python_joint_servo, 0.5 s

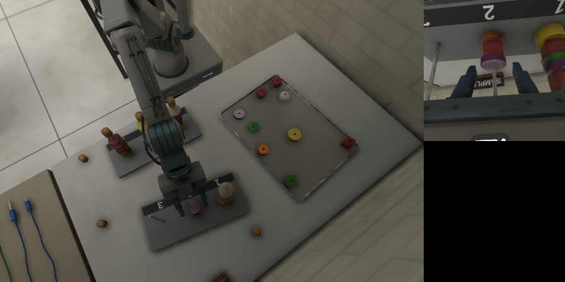R joints 43 31 31 87 -18 30 2, 702 -220 80, 59 -10 -80, 16 99 0, 56. Torso joints 352. Base. Camera 804 -213 712, -35 20 -92, 51 86 -1
arm.servo_j([0.744, 0.541, 0.544, 1.512, -0.314, 0.523, 0.026])
arm.gripper.move(0.056)
torso.move(0.352)
base.move(0.000, 0.000, 0.000)

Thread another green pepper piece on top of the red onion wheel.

arm.servo_j([0.786, 0.466, 0.631, 1.348, -0.273, 0.765, -0.002])
arm.gripper.move(0.049)
